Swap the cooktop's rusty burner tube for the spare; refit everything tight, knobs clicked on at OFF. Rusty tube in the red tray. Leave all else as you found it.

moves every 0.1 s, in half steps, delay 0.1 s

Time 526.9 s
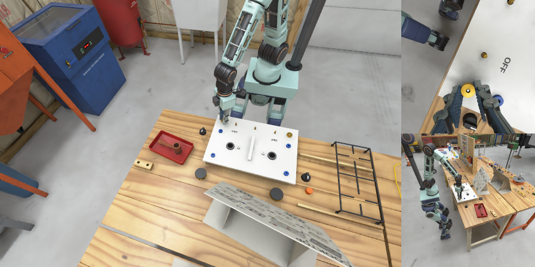C556 R517692400500600499539499408024e558557444

R498500502502548500500
R498502502502596500500
R498502500502610502500
R500502500502610502500
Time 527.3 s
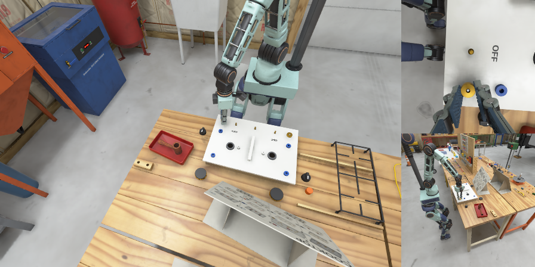C556 R517692400500600499495499400024e558557443

R498502500502612500500
R498502500502612500500
R498502500502614500500
R498502500500614502500
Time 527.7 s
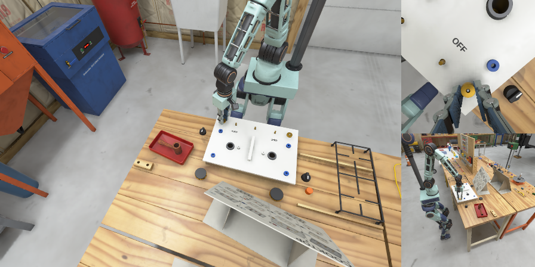C556 R517692400500600500421500438024e560557441

R498502500500610502500
R498502500502614500500
R498502500502612500500
R498502500500612502500
